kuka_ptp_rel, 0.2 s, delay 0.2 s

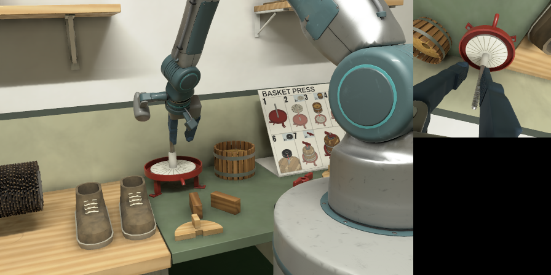R joints -21 40 107 -92 13 109, 671 182 171, 58 -2 -81, 1 100 -2, 28. Torso joints 333. Base. Camera -412 389 470, 93 -26 -26, -28 -96 -4

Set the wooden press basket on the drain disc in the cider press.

PTP_REL {A1 5.65, A2 0.64, A3 0.22, A4 7.15, A5 -7.17, A6 -17.13}
GRIP(28.2)
